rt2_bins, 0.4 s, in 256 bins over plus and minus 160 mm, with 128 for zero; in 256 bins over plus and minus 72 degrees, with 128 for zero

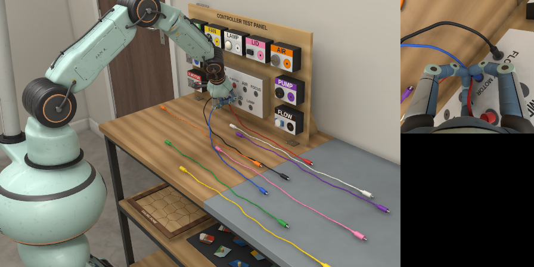R 660 68 75, 40 31 -86, 87 16 46, 1, tips 0 -5 130, 11 5 131, -8 2 130. Base. Camera -431 -1259 828, 53 72 -45, 79 -62 -7

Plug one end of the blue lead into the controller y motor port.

0 122 126 133 128 128 128 209 128 124 128 131 129 128 126 130 129 128 128 128
